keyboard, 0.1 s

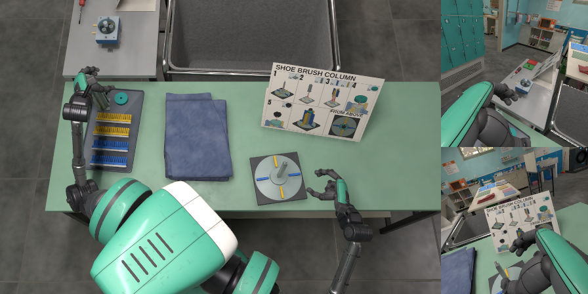R 317 1216 350, -66 61 44, 53 -3 85, 47, tips 15 16 124, 24 77 125, 6 79 125, -10 41 66, -21 39 59. L -383 1146 684, 47 71 53, 72 5 -69, 68, tips 15 -6 125, 24 -88 126, 6 -89 125, -10 -41 66, -21 -39 59. Base. Camera 1531, 1 93 36, 100 -1 0

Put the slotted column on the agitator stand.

R> d2 f18 w1 q1 l1 z3 little 0 0 1 L> a12 f22 w5 i1 q6
